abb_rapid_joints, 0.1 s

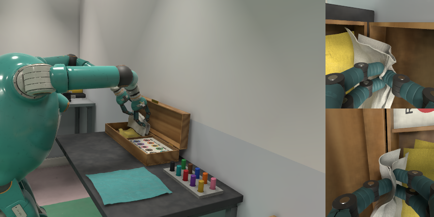R joints 107 23 -90 68 -107 66 75, 625 48 114, 46 1 -89, -89 1 -46, 0, tips 0 8 141, 12 24 146, -12 22 146. L joints 96 65 -88 103 -122 58 73, 614 209 129, 59 -1 -81, 81 0 59, 0, tips 0 12 142, 12 -3 142, -12 1 146. Torso joints 460. Base. Camera -88 -1377 508, 49 85 -19, 87 -48 6
T_ROB_R: MoveAbsJ [106.8,22.6,-90.0,67.7,-106.9,66.2,74.7], vmax, fine, tool0;
T_ROB_R: g_MoveTo 0.0;
T_ROB_R: Set_thumb [0.0,8.4,140.5];
T_ROB_R: Set_index [11.5,24.3,146.0];
T_ROB_R: Set_middle [-11.5,22.5,146.1];
T_ROB_L: MoveAbsJ [96.2,65.0,-88.3,103.2,-122.5,57.6,73.2], vmax, fine, tool0;
T_ROB_L: g_MoveTo 0.0;
T_ROB_L: Set_thumb [0.0,11.6,142.4];
T_ROB_L: Set_index [11.5,-2.8,142.2];
T_ROB_L: Set_middle [-11.5,1.1,145.7];
Set_torso [460.4];
Set_base [0.0,0.0,0.0];

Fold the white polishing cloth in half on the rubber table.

T_ROB_R: MoveAbsJ [106.9,22.5,-90.1,67.5,-107.3,66.0,74.8], vmax, fine, tool0;
T_ROB_R: Set_thumb [0.0,20.4,131.9];
T_ROB_R: Set_index [11.5,8.7,140.8];
T_ROB_R: Set_middle [-11.5,5.3,140.3];
T_ROB_L: MoveAbsJ [96.9,64.6,-90.0,102.7,-122.9,56.4,74.0], vmax, fine, tool0;
T_ROB_L: Set_thumb [0.0,-5.5,133.5];
T_ROB_L: Set_index [11.5,5.2,138.2];
T_ROB_L: Set_middle [-11.5,19.3,135.3];
Set_torso [459.6];
Set_base [-0.1,0.2,0.0];
